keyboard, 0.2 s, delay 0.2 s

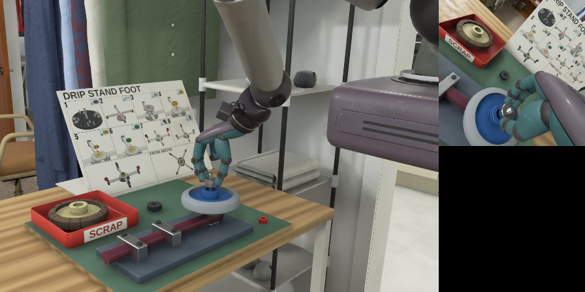R -8 314 894, -4 100 2, -79 -5 62, 21, tips 16 27 124, 24 63 125, 6 62 125, -10 42 56, -22 42 51. Camera 447, 1 26 96, 100 -3 0

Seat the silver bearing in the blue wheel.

> d1 f1 w1 q15 x15
